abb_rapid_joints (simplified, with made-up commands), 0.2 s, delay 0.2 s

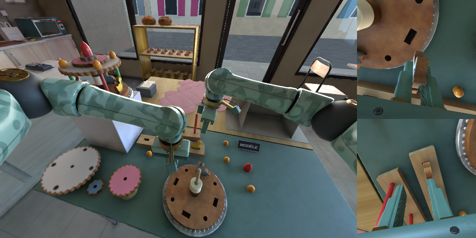R joints 95 26 -86 83 121 -107 18, 555 -113 148, 1 7 -100, -95 30 1, 32. L joints 108 15 -109 108 118 -85 106, 408 22 109, 0 0 -100, 16 99 0, 12. Torso joints 292. Base. Head 0 41. Camera 169 0 536, 75 0 -66, 0 -100 0
T_ROB_R: MoveAbsJ [94.6,25.9,-85.8,82.7,121.4,-106.6,18.1], v10, fine, tool0;
T_ROB_R: g_MoveTo 31.5;
T_ROB_L: MoveAbsJ [107.9,14.9,-109.2,108.0,117.7,-84.7,106.2], v10, fine, tool0;
T_ROB_L: g_MoveTo 11.5;
Set_torso [292.3];
Set_base [0.0,0.0,0.0];
Set_head [-0.1,41.2];

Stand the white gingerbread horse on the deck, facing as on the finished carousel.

T_ROB_R: MoveAbsJ [93.3,16.9,-85.7,63.9,118.9,-109.0,7.3], v400, fine, tool0;
T_ROB_L: MoveAbsJ [105.7,13.4,-108.2,111.9,114.7,-85.3,98.0], v80, fine, tool0;
T_ROB_L: g_MoveTo 7.8;
Set_base [-0.1,0.1,0.0];
